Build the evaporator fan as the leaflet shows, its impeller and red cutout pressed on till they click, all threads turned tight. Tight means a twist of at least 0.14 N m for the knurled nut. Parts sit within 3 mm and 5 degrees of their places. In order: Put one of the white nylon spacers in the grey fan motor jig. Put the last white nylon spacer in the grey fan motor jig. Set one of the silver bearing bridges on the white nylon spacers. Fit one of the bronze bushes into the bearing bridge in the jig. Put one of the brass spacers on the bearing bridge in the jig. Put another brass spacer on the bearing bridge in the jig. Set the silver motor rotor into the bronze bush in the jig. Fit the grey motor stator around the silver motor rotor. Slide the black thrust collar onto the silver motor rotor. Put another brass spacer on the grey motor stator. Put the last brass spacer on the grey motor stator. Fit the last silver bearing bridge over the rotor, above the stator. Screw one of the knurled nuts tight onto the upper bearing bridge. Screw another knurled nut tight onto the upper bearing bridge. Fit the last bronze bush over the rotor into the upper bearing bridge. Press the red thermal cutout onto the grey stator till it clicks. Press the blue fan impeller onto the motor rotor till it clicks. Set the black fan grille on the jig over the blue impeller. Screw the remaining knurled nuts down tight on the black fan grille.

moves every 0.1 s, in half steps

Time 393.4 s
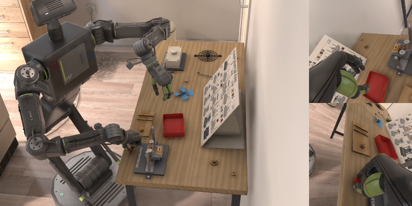C541 R452826555500600499555500584003t515534625i515561626m506544574r490540566l479539559e367780520 L489775584499600500427500568034t515478625i524428626m506429625r490460566l479461559e491745674

Rt500505500i501494500
Rt500505500i501494500
Rt500503499i500496499
Rt500509496i501491496m500500498r500500498l500500499
Rt501514494i502486494m500500497r500500497l501500497
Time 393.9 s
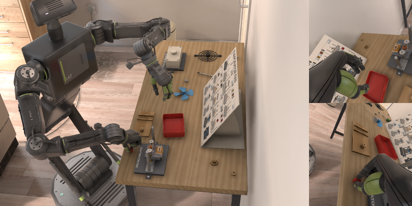C541 R452826555500600499555500584000t515537625i516556626m506544574r490540565l479539559e367780520 L489775584499600500427500568034t515478625i524428626m506429625r490460566l479461559e491745674

Rt502515494m500500497r500500497
Ri503486495m500500497r500500497l501501497
Rm500500497r500500497
Rm500500497r500500497l500500498
Ri501485494m500500497r500500497l500500498
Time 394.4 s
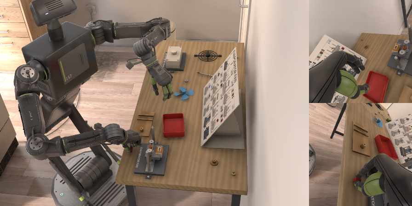C541 R452826555500600499555500584000t515539624i518556626m506544569r490540561l479540555e367780520 L489775584499600500427500568034t515478625i524428626m506429625r490460566l479461559e491745674

hold
R499494501t502513496m500500497r500501497l500501498 L499500504500498500500
R499474501 L505510521500492500500
R500452500500502500500m500500497l500501498 L513524539500484500500
R507438498501508499500e508472488 L521536560500476500500
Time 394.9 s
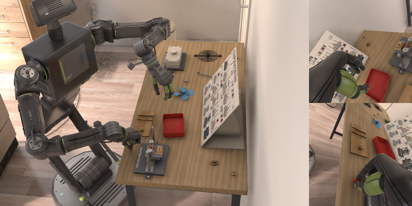C541 R452823554500600500555500584000t515538624i516556626m507544565r490541557l479541552e367778519 L490777586499600500424499565034t515478625i524428626m506429625r490460566l479461559e491746677

R514432497501516499500m500501498r499501499 L526544573500472500500e497516562
R522424491501526499500 L527550580500470500500
R528418488501532499500 L529550581500468500500
R532416486501536499500r500502499 L530552582500466500500
R533420487501536499500 L529552581500468500500
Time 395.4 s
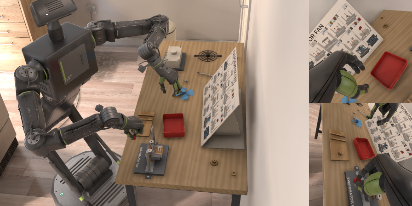C541 R458801552501600501574499568000t515538624i516556626m507545563r490542556l478542551e370770516 L499791608499600499408500539034t515478625i524428626m506429625r490460566l479461559e488752695

R533432487501536499500 L529552581501468501500
R532444486500536497500 L529552581503468500500
R529460486501534496500 L529550581501468499500e478506553
R528470488501534496500 L529550581500466500500
R528480488500536497500 L529550581500466500500
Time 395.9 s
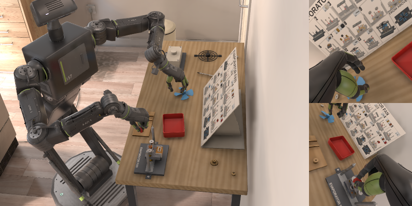C541 R467788548504600501591496540000t515538624i516556626m507545563r490543556l478542551e374763516 L508806630499600499400499509034t515478625i524428626m506429625r490460566l479461559e483755710

R529490486500536497500 L527552580501468499500
R530500485500534497500 L526546573501472499500
R532510486500536497500e517496508 L523540564500474500500
R529522486500536497500 L518528549500480500500
R529530486498536496500 L511520535500486500500
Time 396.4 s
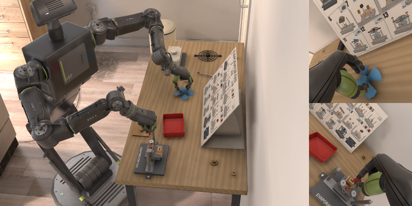C541 R476789544506600499600494508000t515538624i516556626m507545563r490543556l478542551e379762518 L515818648499600499401499483034t515478625i524428626m506429625r490460566l479461559e477756720

R529542486498534496500 L504510517501492499500
R529544486500534497500
R524546489500532497500
R517542491499526499500
R508538494499514499500 L497496500
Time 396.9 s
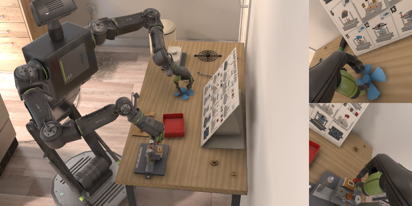C541 R484801541507600497597492478000t515538624i516556626m507545563r490543556l478542551e384768522 L516820650500600500402500480034t515478625i524428626m506429625r490460566l479461559e476756720

R504534496499506499500
R501520499
hold
hold
Rt503514495
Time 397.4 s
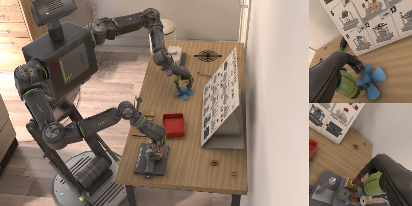C541 R485806540507600496597492476000t515538624i516556626m507545563r490543556l478542551e385770524 L516820651500600500402500480034t515478625i524428626m506429625r490460566l479461559e476756721

hold
hold
R494498497 L497498497
hold
L496496499
